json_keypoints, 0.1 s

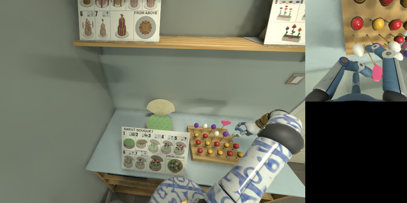R 535 -378 968, 20 23 -95, 41 86 30, 48, tips 0 28 102, 30 17 147, -30 17 146. Base. Camera 25 161 1628, 76 10 -64, 12 -99 0
{"arm": {"points": [511.4, -405.7, 1082.4, 521.6, -407.4, 958.1, 549.3, -348.5, 978.2], "thumb": [0.0, 28.3, 102.3], "index": [29.7, 16.8, 146.6], "middle": [-29.6, 16.7, 146.4]}, "base": [0.0, 0.0, 0.000]}

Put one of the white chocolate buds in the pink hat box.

{"arm": {"points": [511.6, -405.8, 1066.3, 521.9, -407.9, 942.0, 549.7, -348.7, 962.1], "index": [29.8, 16.8, 146.5], "middle": [-29.1, 17.0, 146.1]}}
